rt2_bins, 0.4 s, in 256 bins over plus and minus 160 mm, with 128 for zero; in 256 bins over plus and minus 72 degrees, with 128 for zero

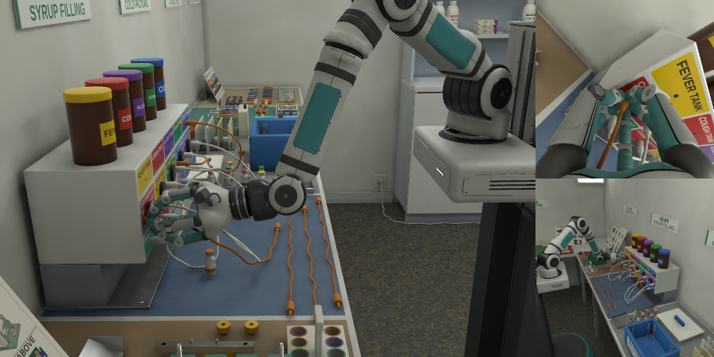R 728 275 979, 98 -1 -19, -1 -100 2, 8, tips 0 -13 143, 10 -4 143, 6 9 143, -6 10 143, -13 -4 144. Base. Camera 497 1192 1375, 2 -94 -33, -100 -2 -2

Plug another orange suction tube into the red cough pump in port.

0 119 128 127 128 128 128 238 128 119 132 140 124 135 135 139 135 121 139 135 115 124 135 129 128 128
